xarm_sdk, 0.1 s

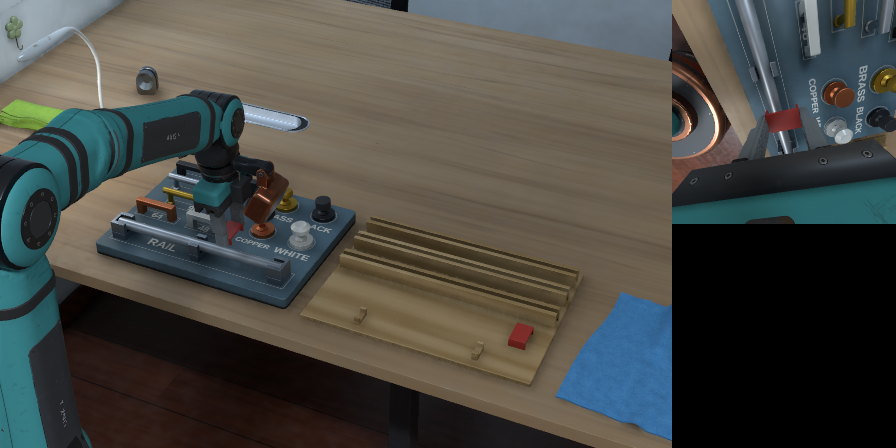R 606 -45 840, 8 -3 -100, 98 -16 8, 42. Camera -801 -661 1935, 78 24 -58, 28 -96 -2
arm.set_servo_cartesian([606.0, -45.0, 839.5, 175.2, 0.7, 80.5])
arm.set_gripper_position(326)

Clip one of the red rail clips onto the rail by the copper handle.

arm.set_servo_cartesian([613.0, 23.8, 839.4, 174.3, 0.2, 80.4])
arm.set_gripper_position(250)
